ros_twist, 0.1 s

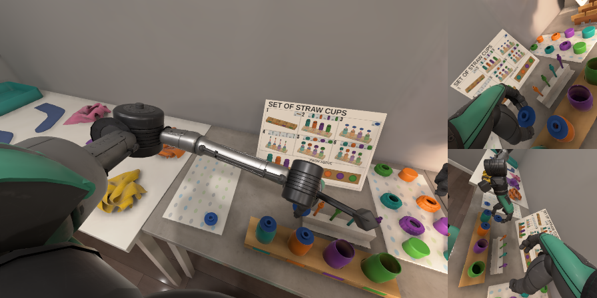R 433 -272 323, 4 0 -100, 38 92 1, 65, tips 15 7 125, 24 87 126, 7 86 125, -10 40 66, -21 39 60. L 400 -29 171, 1 0 -100, -98 22 -1, 40, tips 15 -13 124, 24 -68 126, 6 -68 125, -10 -42 58, -22 -41 52. Base. Head 28 42. Camera 80 39 614, 64 34 -68, 46 -89 -1

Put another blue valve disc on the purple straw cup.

right_twist: {linear: {x: 0.000, y: 0.000, z: 0.000}, angular: {x: 0.00, y: 0.00, z: 0.00}}
right_gripper: {position: 0.065}
right_thumb: {thumb_x: 0.000, thumb_y: 0.000, thumb_z: 0.000}
right_index: {index_x: 0.000, index_y: 0.000, index_z: 0.000}
right_middle: {middle_x: 0.000, middle_y: 0.000, middle_z: 0.000}
right_ring: {ring_x: 0.000, ring_y: 0.000, ring_z: 0.000}
right_little: {little_x: 0.000, little_y: 0.000, little_z: 0.000}
left_twist: {linear: {x: -0.053, y: -0.232, z: -0.014}, angular: {x: 0.03, y: 0.01, z: -0.29}}
left_gripper: {position: 0.025}
left_thumb: {thumb_x: 0.000, thumb_y: 0.000, thumb_z: 0.000}
left_index: {index_x: 0.000, index_y: 0.000, index_z: 0.000}
left_middle: {middle_x: 0.000, middle_y: 0.000, middle_z: 0.000}
left_ring: {ring_x: 0.000, ring_y: 0.000, ring_z: 0.000}
left_little: {little_x: 0.000, little_y: 0.000, little_z: 0.000}
cmd_vel: {linear: {x: 0.000, y: 0.000}, angular: {z: 0.00}}
head: {pan: 0.00, tilt: 0.00}
